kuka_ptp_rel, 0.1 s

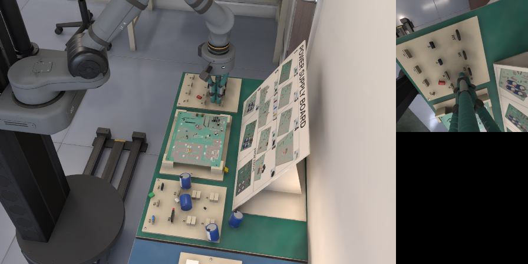R joints -14 -7 34 104 -13 48 -105, 557 177 817, 0 0 -100, 92 40 0, 6. Torso joints 669. Base. Camera 655 -861 1775, -10 67 -73, 99 15 0

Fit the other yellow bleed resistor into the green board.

PTP_REL {A1 0.01, A2 -0.03, A3 -0.30, A4 -0.05, A5 -0.12, A6 0.40, A7 -0.10}
GRIP(0.0)
